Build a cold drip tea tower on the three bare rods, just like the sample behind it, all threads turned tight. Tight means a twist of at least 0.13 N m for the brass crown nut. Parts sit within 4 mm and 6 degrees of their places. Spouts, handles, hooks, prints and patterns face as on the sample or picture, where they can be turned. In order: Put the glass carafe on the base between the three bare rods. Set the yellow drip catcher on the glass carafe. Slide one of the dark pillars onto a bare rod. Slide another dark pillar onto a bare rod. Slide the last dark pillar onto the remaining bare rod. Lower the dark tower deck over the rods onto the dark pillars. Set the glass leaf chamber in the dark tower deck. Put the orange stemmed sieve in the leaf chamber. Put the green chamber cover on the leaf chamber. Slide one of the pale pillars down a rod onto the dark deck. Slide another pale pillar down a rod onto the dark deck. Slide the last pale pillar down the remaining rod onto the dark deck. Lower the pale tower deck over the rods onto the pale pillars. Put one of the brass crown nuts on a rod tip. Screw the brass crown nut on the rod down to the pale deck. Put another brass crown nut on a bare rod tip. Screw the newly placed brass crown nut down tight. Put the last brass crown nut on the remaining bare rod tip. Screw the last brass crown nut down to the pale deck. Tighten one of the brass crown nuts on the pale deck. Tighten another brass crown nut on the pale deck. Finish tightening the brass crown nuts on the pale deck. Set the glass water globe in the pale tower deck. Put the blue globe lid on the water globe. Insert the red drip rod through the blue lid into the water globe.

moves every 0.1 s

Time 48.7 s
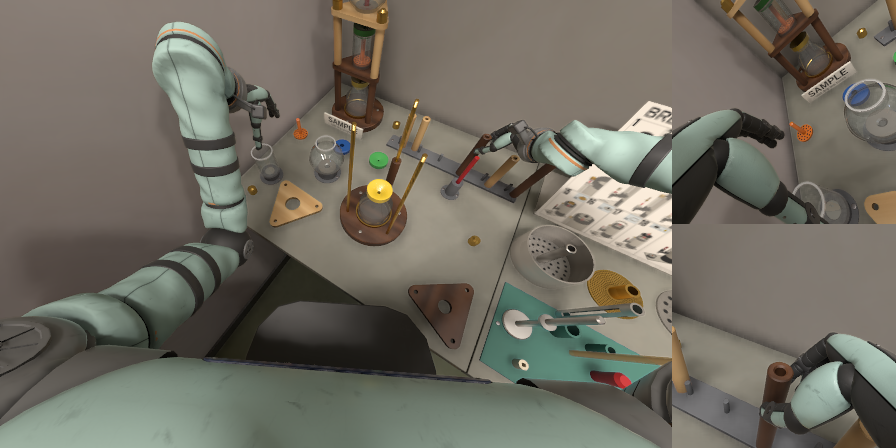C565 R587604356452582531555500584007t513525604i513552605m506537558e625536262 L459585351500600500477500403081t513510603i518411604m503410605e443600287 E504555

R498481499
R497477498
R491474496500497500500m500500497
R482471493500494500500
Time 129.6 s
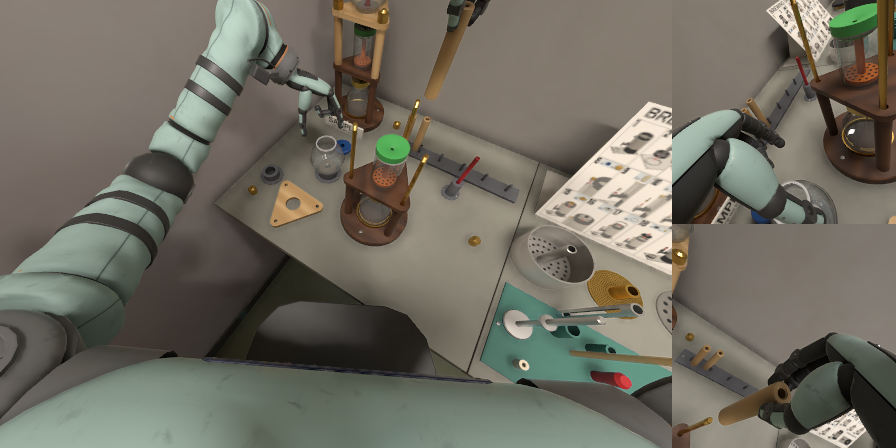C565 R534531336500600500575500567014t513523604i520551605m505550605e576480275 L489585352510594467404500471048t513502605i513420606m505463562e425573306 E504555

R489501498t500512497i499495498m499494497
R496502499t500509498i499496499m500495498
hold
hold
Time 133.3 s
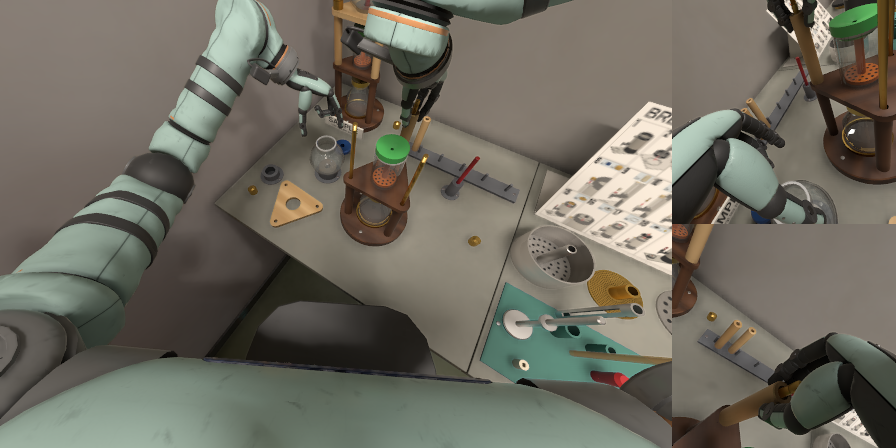C565 R531567337500600502575499567015t513523605i520551605m505550605e575494289 L489585352510594467404500471048t513502605i513420606m505463562e424573306 E504555

Rt500499500i500502500m500501500
Rt500498500i500502500m500502500
Rt500498500i500503500m500503500
Rt500494500i500507500m500508500
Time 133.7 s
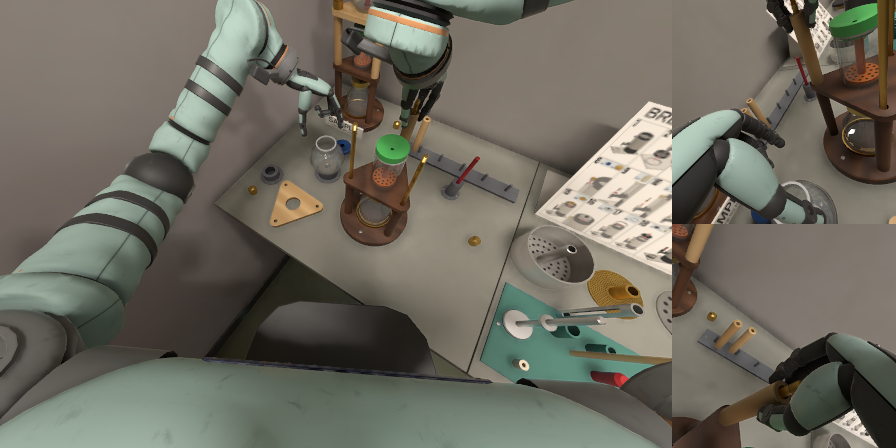C565 R531567336500600502575499567020t513521605i520554605m505553605e574494289 L489585352510594467404500471048t513502605i513420606m505463562e424573306 E504555

Rt500493500i500509500m500510500
Rt500496500
Rt500499500
hold
hold
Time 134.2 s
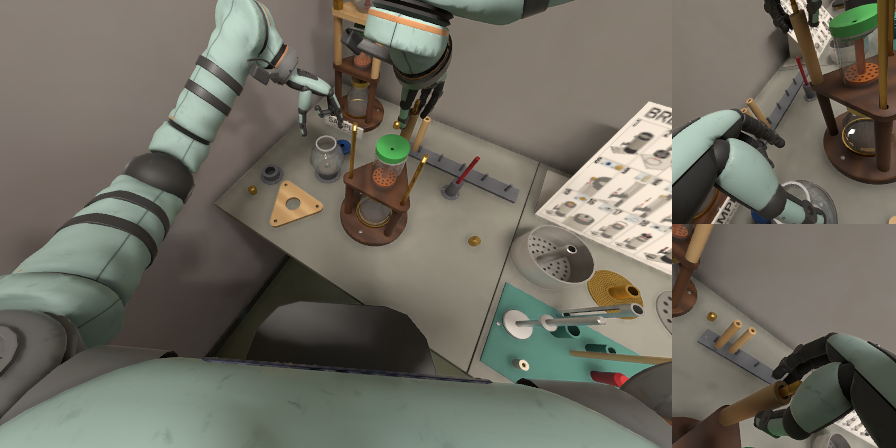C565 R531567336500600502575499567033t513516605i520562605m505562605e574494289 L489585352510594467404500471048t513502605i513420606m505463562e424573306 E504555

R501497499
R501491499
R500485498
R500481498
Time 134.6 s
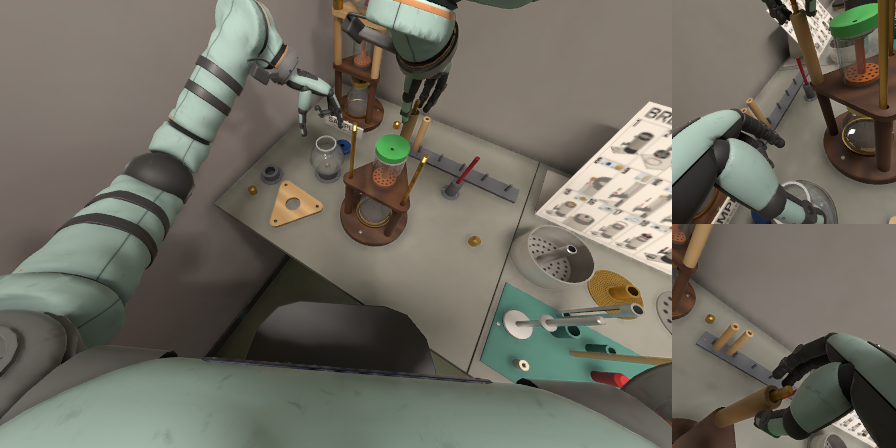C565 R531564336500600502575499567033t513516605i520562605m505562605e575492287 L489585352510594467404500471048t513502605i513420606m505463562e424573306 E504555

R500479499
R500478499
R501479501
R504482510
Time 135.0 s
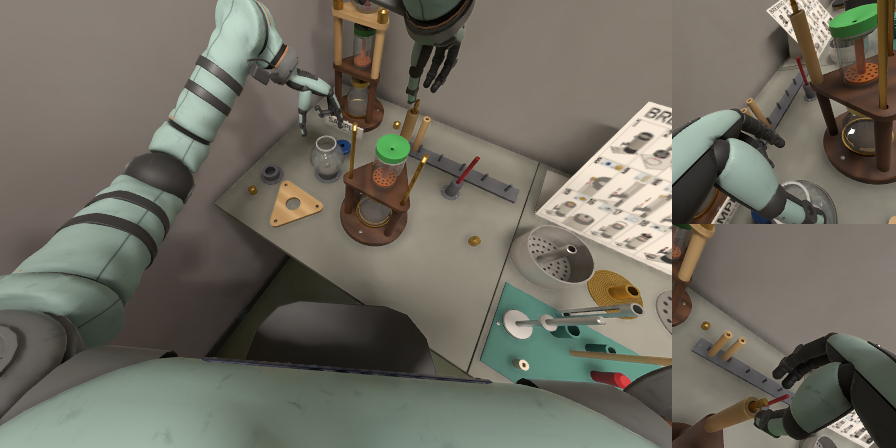C565 R531554338500600502574499567033t513516605i520562605m505562605e575488284 L489585352510594467404500471048t513502605i513420606m505463562e424573306 E504555

R507488519
R510499527
R512509531
R514518533500499500500
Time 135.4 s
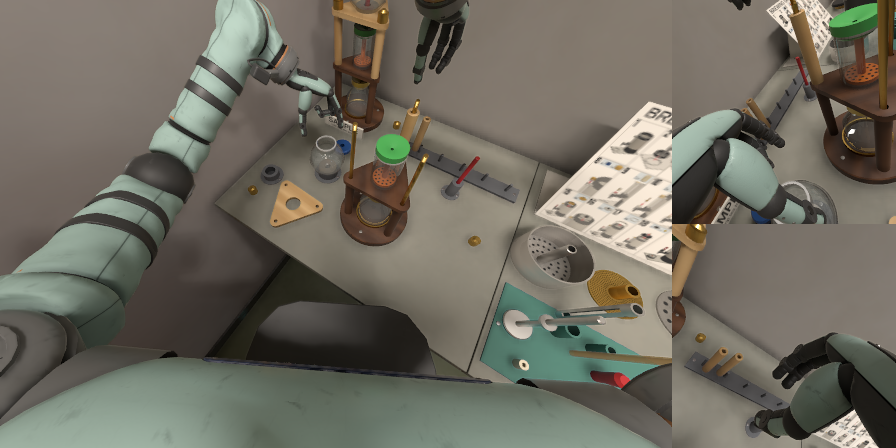C565 R536555350500600501574499567033t513516605i520562605m505562605e574491287 L489585352510594467404500471048t513502605i513420606m505463562e425573306 E504555

R515525533
R517531530
R518536528
R520537526500500500500
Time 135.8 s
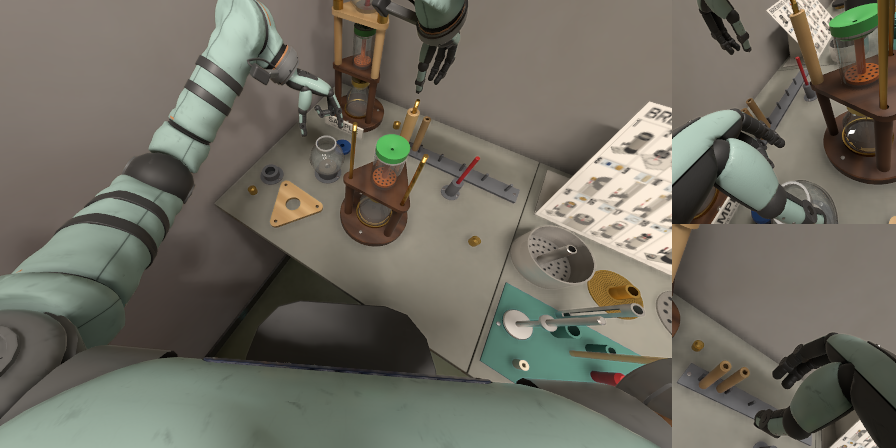C565 R542568363500600500574500567033t513516605i520562605m505562605e575502294 L489585352510594467404500470048t513502605i513420606m505463562e424573306 E504555

R521536525
R522536525
R523535524
R522533521
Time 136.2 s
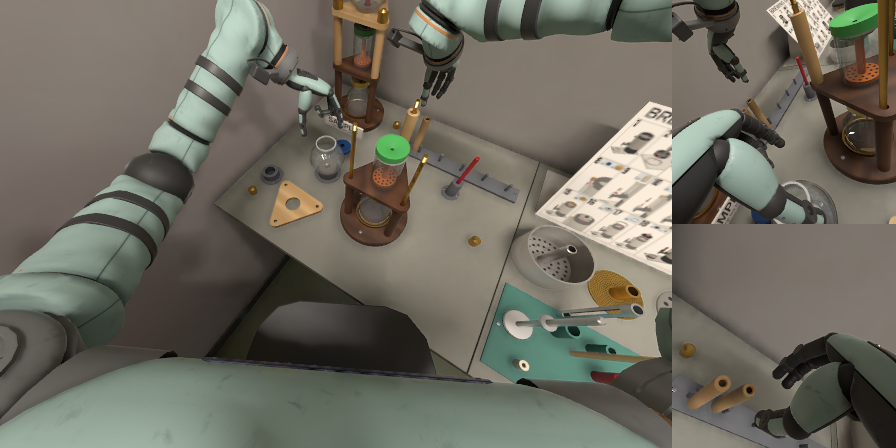C565 R553586375500600499574500567033t513516605i520562605m505562605e575515300 L489585352510594467404500470048t513502605i513420606m505463562e424573305 E504555

R518530517
R512523510
R506516504
R502508500
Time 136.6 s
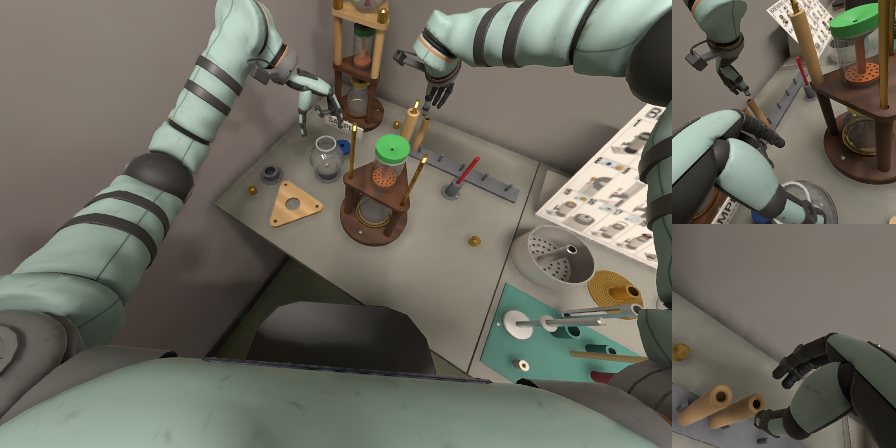C565 R557595380500600500574500567033t513516605i520562605m505562605e575524302 L489585351510594467404500470048t513502605i513420606m505463562e424573305 E504555

R500502498
hold
hold
hold
R500505499
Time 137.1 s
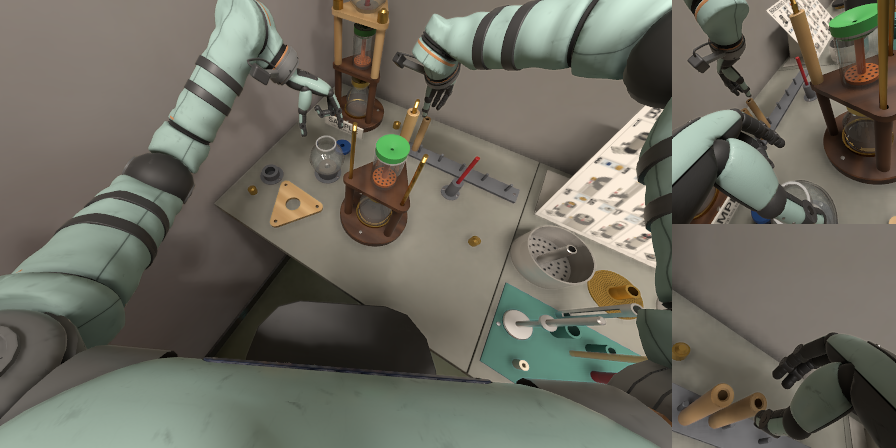C565 R557596380500600500574500567033t513516605i520562605m505562605e575524302 L489585352510594467404500471048t513502605i513420606m505463562e424573306 E504555

R500512498
R501516498
R501516499
R500513499
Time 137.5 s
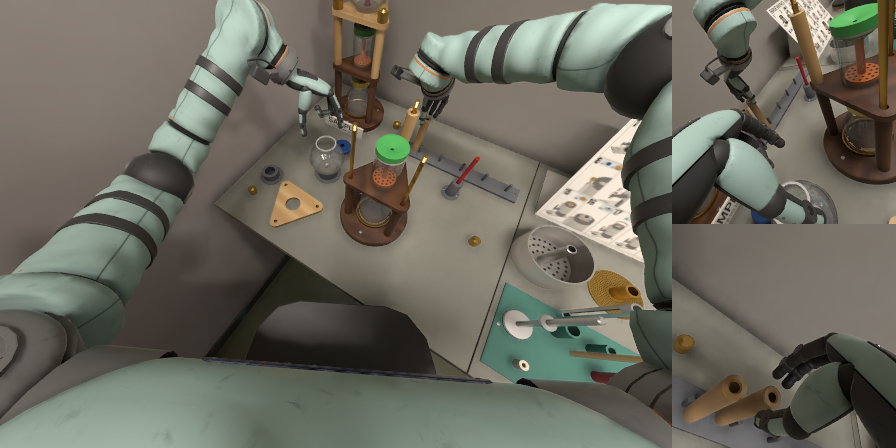C565 R558603380500600500574500567033t513516605i520562605m505562605e575528303 L489585352510594467404500471048t513502605i513420606m505463562e424573305 E504555

R500509498500500500500
R500503498
hold
hold
hold
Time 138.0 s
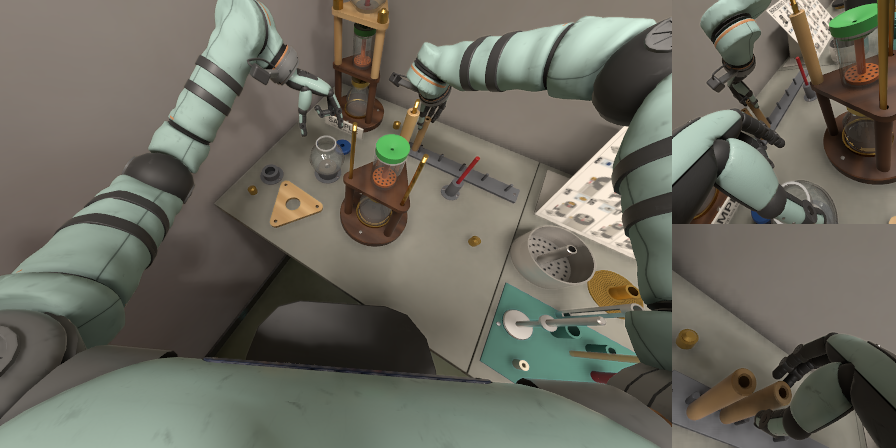C565 R557606380500600500574500567033t513516605i520562605m505562605e574530304 L489585352510594467404500471048t513502605i513420606m505463562e424573305 E504555

Rt500504500i500497500m500497500
Rt500506500i500495500m500495500
Rt500506500i500495500m500495500
Rt500505500i500495500m500495500
Rt500505500i500495500m500495500
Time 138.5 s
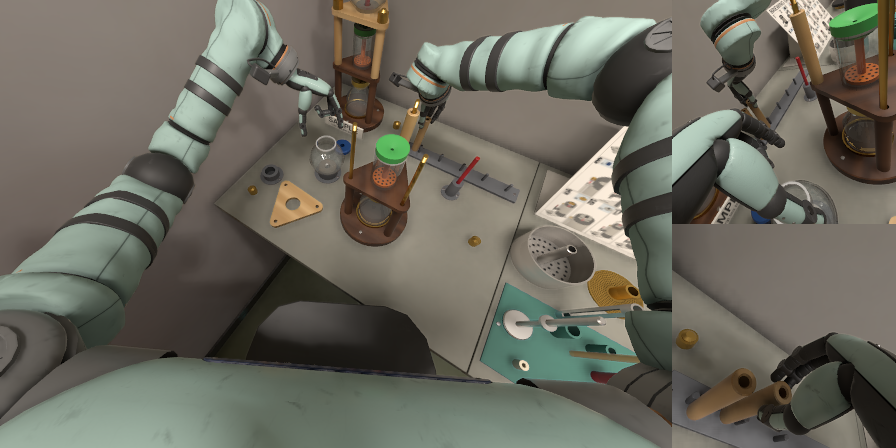C565 R557606380500600500574500567022t513522605i520557605m505557605e574530304 L489585352510594467404500471048t513502605i513420606m505463562e424573305 E504555

Rt500504500i500495500m500495500
Rt500504500i500495500m500495500
Rt500501500i500498500m500499500
Rt500507498i500497499m500498499
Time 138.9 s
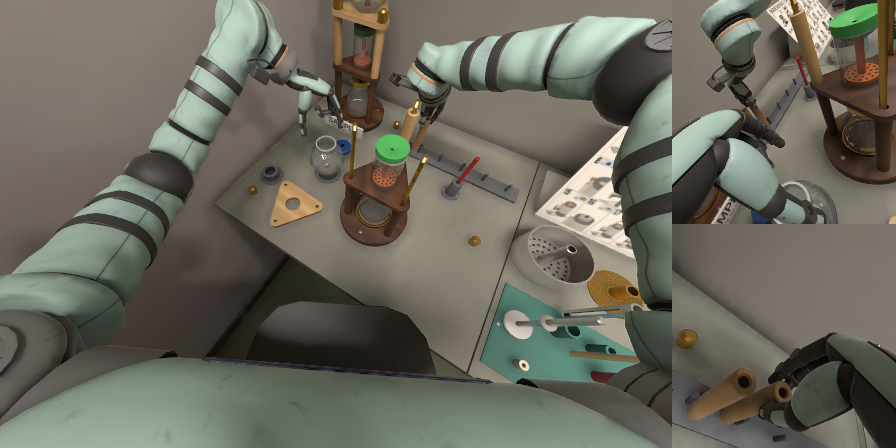C565 R557606380500600500574500567016t513524605i520553606m505553606e574530304 L489585352510594467404500471048t513502605i513420606m505463562e424573306 E504555

Rt501513496i499495498m500496497
R500497498t501517495i499493498m500493497
R500491498t502515495m500493497
R500483498i499492497m500492497
